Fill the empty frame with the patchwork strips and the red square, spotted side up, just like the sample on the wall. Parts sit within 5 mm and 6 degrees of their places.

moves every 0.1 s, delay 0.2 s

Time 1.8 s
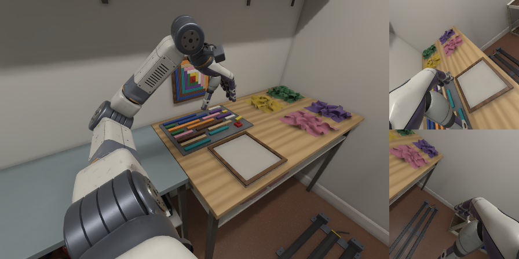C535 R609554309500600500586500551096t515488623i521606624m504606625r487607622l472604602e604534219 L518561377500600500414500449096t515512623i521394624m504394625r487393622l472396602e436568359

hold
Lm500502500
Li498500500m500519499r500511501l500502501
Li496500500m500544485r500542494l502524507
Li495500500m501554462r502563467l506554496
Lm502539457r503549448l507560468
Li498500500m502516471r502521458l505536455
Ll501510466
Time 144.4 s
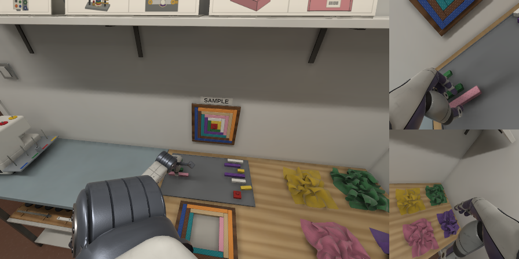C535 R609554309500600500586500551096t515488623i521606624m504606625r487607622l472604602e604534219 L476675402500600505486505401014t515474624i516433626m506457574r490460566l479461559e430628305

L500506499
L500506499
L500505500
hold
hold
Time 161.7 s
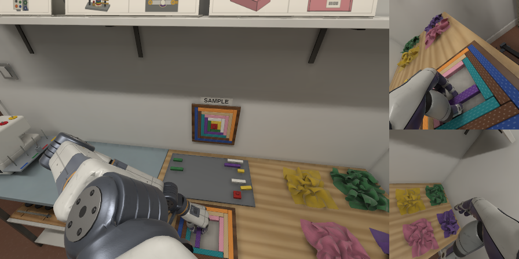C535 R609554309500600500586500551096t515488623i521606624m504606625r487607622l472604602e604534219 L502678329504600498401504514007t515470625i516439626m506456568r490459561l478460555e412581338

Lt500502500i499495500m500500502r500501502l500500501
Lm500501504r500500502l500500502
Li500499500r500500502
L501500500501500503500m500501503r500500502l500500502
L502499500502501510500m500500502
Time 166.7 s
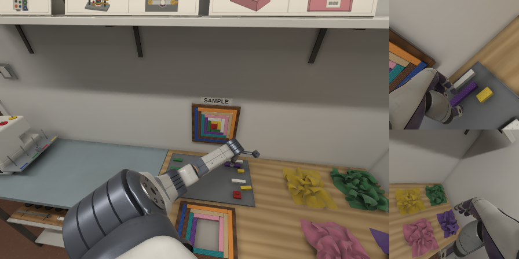C535 R609554309500600500586500551096t515488623i521606624m504606625r487607622l472604602e604534219 L550671415499600501476501403013t515473624i515433625m507456574r490460566l479461559e478620340

L500502502
L499501500
hold
L500502500
L500504500
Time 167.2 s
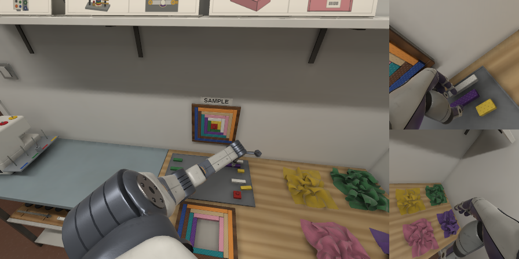C535 R609554309500600500586500551096t515488623i521606624m504606625r487607622l472604602e604534219 L552675418501600504485504401013t515473624i515433625m507456574r490460566l479461559e483620339

L500506499
L500506499501500500500
L500506500
L500506500
L500506500
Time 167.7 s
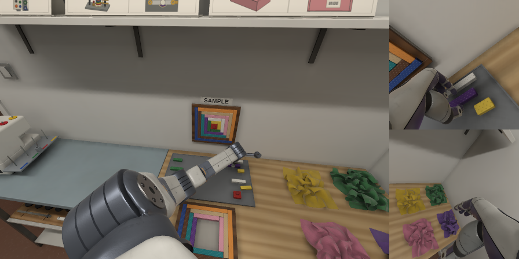C535 R609554309500600500586500551096t515488623i521606624m504606625r487607622l472604602e604534219 L552677418501600505485505401013t515473624i515433625m507456574r490460566l479461559e484621339

L500505500
L500503500
hold
hold
Lt500495500i500503500
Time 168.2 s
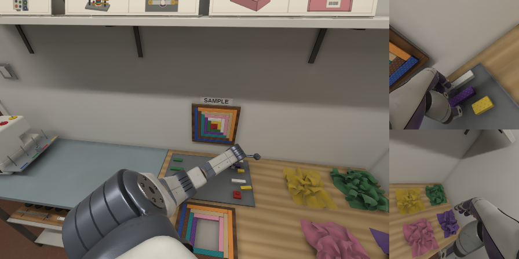C535 R609554309500600500586500551096t515488623i521606624m504606625r487607622l472604602e604534219 L552679418501600505485505401013t515473624i515433625m507456574r490460566l479461559e484621338

hold
Lt500495500i500503500
Li500504500
hold
Lt500496499i500503499
Lt501490497i501507498m500500497r500500497l500500498
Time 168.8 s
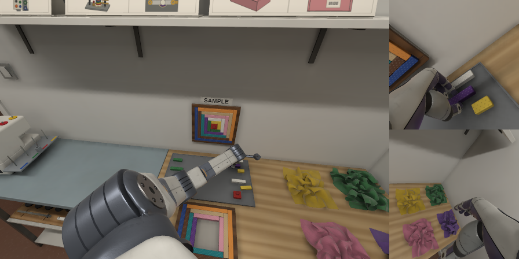C535 R609554309500600500586500551096t515488623i521606624m504606625r487607622l472604602e604534219 L552679418501600505485505401006t515468625i515437625m507456574r490460566l479461559e484621338

Lt501487496i502510497
L500498500i502510497m500500497r500500497l501500497
L500491500t501488496i502512496m500500497r500500497
L499485498m500500497l501500498
L496481492m500500497r500500497l500500498
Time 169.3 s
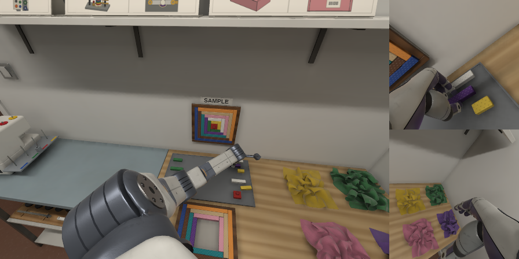C535 R609554309500600500586500551096t515488623i521606624m504606625r487607622l472604602e604534219 L552679418501600505485505401004t515466624i516438625m507456571r491460563l479461557e484621338

L492482484m500500497l500500498
L488486473500500499500m500500497r499500497l500500498
L484492464
L480496456m500500497r500499498l500499498e463512484
L478497452499500499500
